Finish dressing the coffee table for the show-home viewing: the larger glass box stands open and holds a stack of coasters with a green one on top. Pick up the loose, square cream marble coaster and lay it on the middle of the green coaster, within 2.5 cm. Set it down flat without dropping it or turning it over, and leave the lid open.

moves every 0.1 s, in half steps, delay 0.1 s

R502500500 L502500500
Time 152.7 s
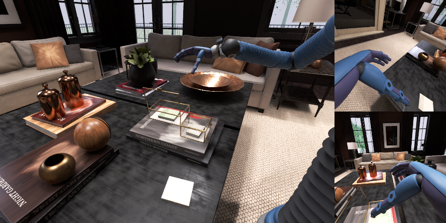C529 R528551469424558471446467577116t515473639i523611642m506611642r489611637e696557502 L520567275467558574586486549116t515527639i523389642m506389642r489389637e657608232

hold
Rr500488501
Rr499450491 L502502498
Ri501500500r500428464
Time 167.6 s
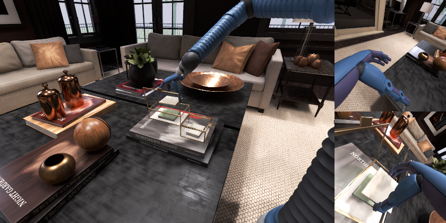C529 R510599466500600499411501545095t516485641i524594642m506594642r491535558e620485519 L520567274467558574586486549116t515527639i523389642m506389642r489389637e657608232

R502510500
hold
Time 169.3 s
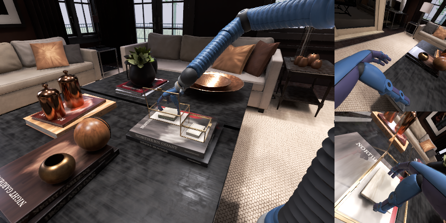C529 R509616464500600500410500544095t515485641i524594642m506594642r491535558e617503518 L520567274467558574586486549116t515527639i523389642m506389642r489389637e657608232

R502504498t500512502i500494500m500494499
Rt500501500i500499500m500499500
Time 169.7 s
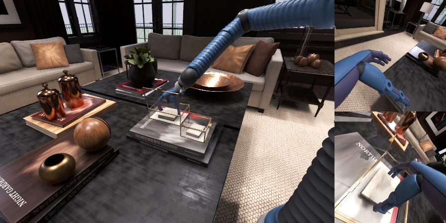C529 R509616464500600500410500545096t515484641i524595642m506595641r491535558e617504518 L520567275467558574586486549116t515527639i523389642m506389642r489389637e657608232

Rt500499500i500501500m500501500
Ri500501500
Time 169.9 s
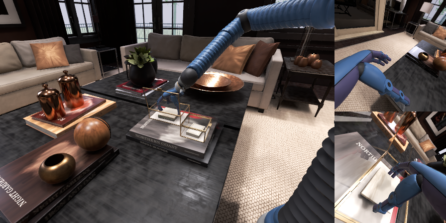C529 R509616464500600500410500544099t515482641i524596642m506596641r491535558e617504518 L520567275467558574586486549116t515527639i523389642m506389642r489389637e657608232

Rt500497500i500505500m500505500
Rt500495500i500510500m500510501r500498505
Rt501497500i500507500m500508501r500496508
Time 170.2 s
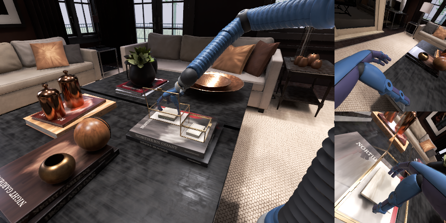C529 R509616464500600500410500544104t515480641i524599642m506599641r491535558e617504518 L520567275467558574586486549116t515527639i523389642m506389642r489389637e657608232

Rt500499500m500503500r500497508
R502492498t500501500i500499500r500499507
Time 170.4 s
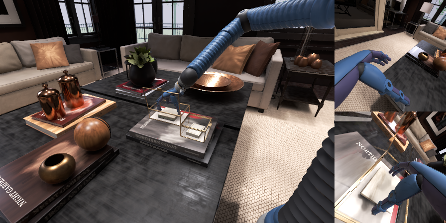C529 R509617464500600500410500544112t515478641i524605642m506605642r491532564e617504518 L520567275467558574586486549116t515527639i523389642m506389642r489389637e657608232

R502478500
R502460500t500501500
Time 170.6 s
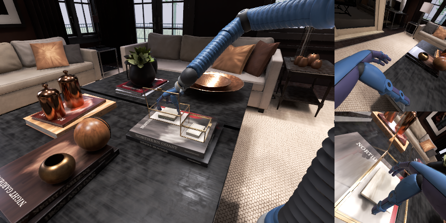C529 R509615464500600500410500544111t515479641i524604642m506605642r491532569e617503518 L520567275467558574586486549116t515527639i523389642m506389642r489389637e657608232

R502440500r500500501
R502424500503500504500
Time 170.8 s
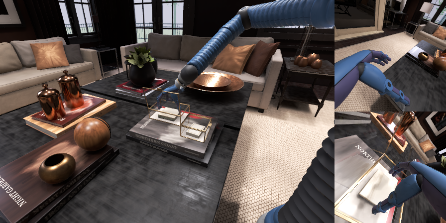C529 R509611464500600500410500544110t515479641i524604642m506604642r491532570e618500518 L520567275467558574586486549116t515527639i523389642m506389642r489389637e657608232

R504412499506500509500
R510416496509500517500t500498499i500502500m500502500
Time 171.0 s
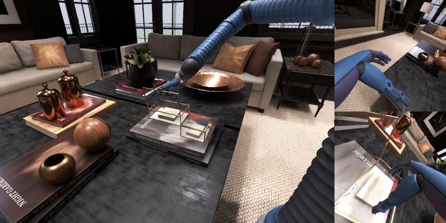C529 R509602464498600501410498544110t515479641i524604642m506604642r491532570e619494519 L520567274467558574586486549116t515527639i523389642m506389642r489389637e657608232

R515428495510500525500t500495498i500506500m500505500
R522442496513500530500t500494498i500506500m500506500
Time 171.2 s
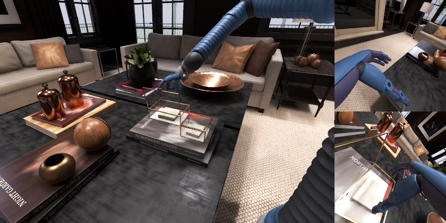C529 R510593464491599505411490544112t515478640i524605642m506606642r491532570e620486519 L520567274467558574586486549116t515527639i523389642m506389642r489389637e657608232

R526448498515500532500i500504500
R530454497515500530500
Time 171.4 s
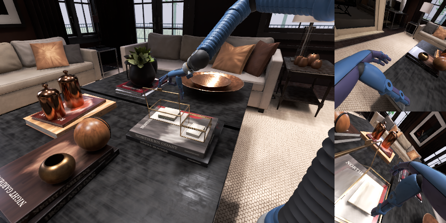C529 R511587464480597510413477543116t515474639i524610642m506610642r491532570e621478519 L520567274467558574586486549116t515527639i523389642m506389642r489389637e657608232

R532458495513500530500
R536462496513500532500
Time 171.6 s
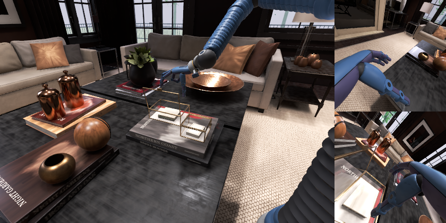C529 R514582464469594515416466542116t515473639i524611642m506611642r491532570e623473519 L520567274467558574586486549116t515527639i523389642m506389642r489389637e657608232

R540466496515500532500
R544468497515500532500
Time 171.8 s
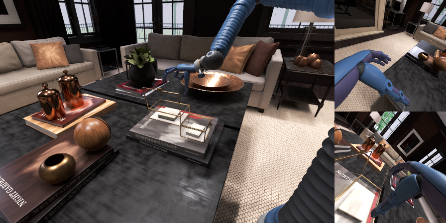C529 R517577464458589519421454540116t515473639i524611642m506611642r491532570e624470519 L520567275467558574586486549116t515527639i523389642m506389642r489389637e657608232

R550468494513500532500
R550466496513500528500
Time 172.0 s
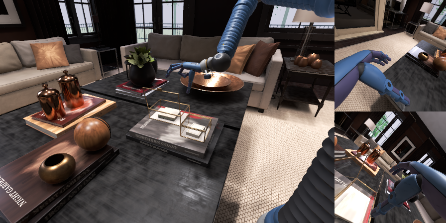C529 R521573464448582524427443537116t515473639i524611642m506611642r491532570e625468518 L520567275467558574586486549116t515527639i523389642m506389642r489389637e657608232

R546468497512500524500
R534478498509500517500
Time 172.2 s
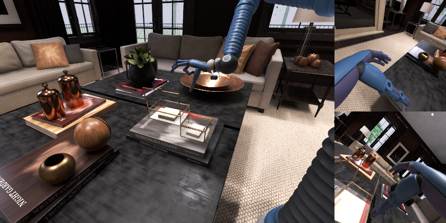C529 R526569463440575527433434534116t515473639i524611642m506611642r491532570e625466518 L520567275467558574586486549116t515527639i523389642m506389642r489389637e657608232

R518492499
hold
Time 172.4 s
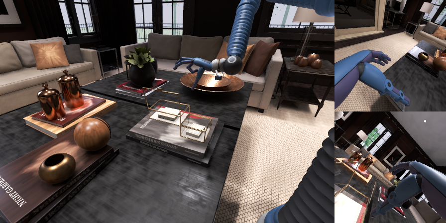C529 R529566463436571529437430532116t515473639i524611642m506611642r491532570e626464518 L520567274467558574586486549116t515527639i523389642m506389642r489389637e657608232

hold
hold
hold
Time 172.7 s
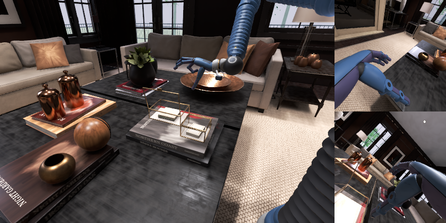C529 R529567463436571529436430532116t515473639i524611642m506611642r491532570e626464518 L520567275467558574586486549116t515527639i523389642m506389642r489389637e657608232

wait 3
R502500500500500502500
hold
R502500498
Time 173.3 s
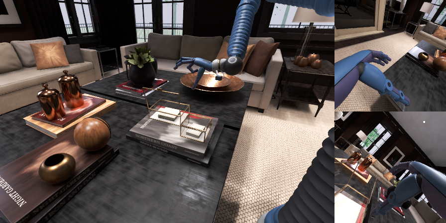C529 R529567463436571529437429532116t515473639i524611642m506611642r491532570e626465518 L520567274467558574586486549116t515527639i523389642m506389642r489389637e657608232

hold
hold
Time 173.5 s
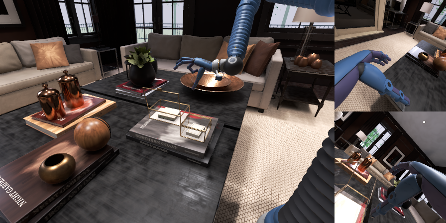C529 R529567463436571529437429532116t515473639i524611642m506611642r491532570e626465518 L520567274467558574586486549116t515527639i523389642m506389642r489389637e657608232

hold
R502500500
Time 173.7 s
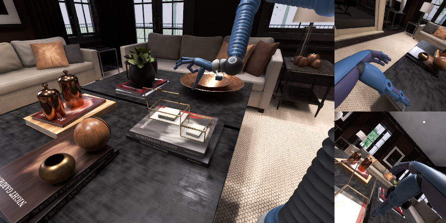C529 R529567463436571529437429532116t515473639i524611642m506611642r491532570e626465518 L520567274467558574586486549116t515527639i523389642m506389642r489389637e657608232

hold
hold
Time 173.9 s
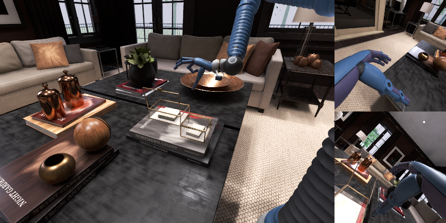C529 R529567463436571529437429532116t515473639i524611642m506611642r491532570e626465518 L520567274467558574586486549116t515527639i523389642m506389642r489389637e657608232

hold
hold
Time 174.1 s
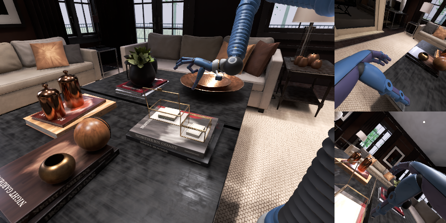C529 R529567463436571529437429532116t515473639i524611642m506611642r491532570e626465518 L520567274467558574586486549116t515527639i523389642m506389642r489389637e657608232

done
